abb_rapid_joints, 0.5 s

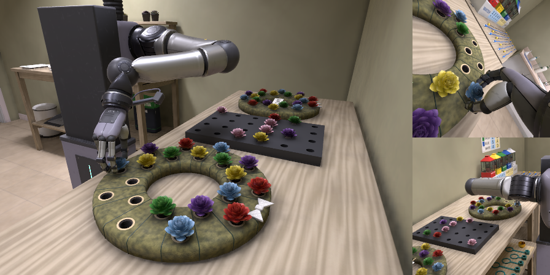R joints 120 99 -113 118 129 -64 -59, -339 -320 915, 0 0 -100, -97 -25 0, 46, tips 13 9 105, 21 67 106, 5 67 106, -8 36 48. Torso joints 769. Base. Camera -698 -695 1177, 84 38 -39, 41 -91 1
MoveAbsJ [120.5,99.0,-113.2,117.9,128.5,-64.3,-59.1], vmax, fine, tool0;
g_MoveTo 45.6;
Set_thumb [13.3,8.6,104.7];
Set_index [20.7,66.9,105.9];
Set_middle [4.9,66.6,105.5];
Set_ring [-8.5,35.5,47.8];
Set_torso [768.8];
Set_base [0.0,0.0,0.0];

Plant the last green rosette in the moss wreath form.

MoveAbsJ [116.6,97.5,-115.3,118.8,123.7,-68.4,-56.8], vmax, fine, tool0;
g_MoveTo 59.4;
Set_thumb [12.2,3.5,104.7];
Set_index [20.7,75.5,105.9];
Set_middle [4.9,74.7,105.5];
Set_ring [-8.4,34.0,53.9];
